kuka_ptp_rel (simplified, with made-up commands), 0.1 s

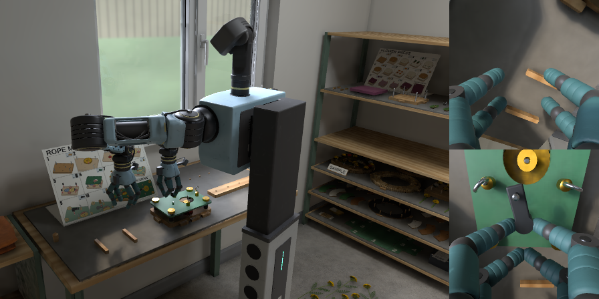R joints 56 7 -86 100 -123 96 100, 323 65 115, 0 -1 -100, -99 16 0, 13, tips 19 -15 130, 19 15 130, -19 5 127, -19 -6 127. L joints 98 62 -124 122 -102 65 -102, 378 240 125, 1 0 -100, -96 -27 0, 41, tips 19 29 131, 19 -29 131, -19 -29 131, -19 29 131. Torso joints 763. Base. Camera -687 1075 820, 56 -76 -34, -79 -61 4

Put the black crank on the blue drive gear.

R: PTP_REL {A1 -0.14, A2 -0.02, A3 -0.14, A4 -0.15, A5 -0.17, A6 -0.17, A7 -0.04}
R: GRIP(0.3)
L: PTP_REL {A1 0.00, A2 0.05, A3 -0.01, A4 0.02, A5 -0.01, A6 -0.01, A7 -0.03}
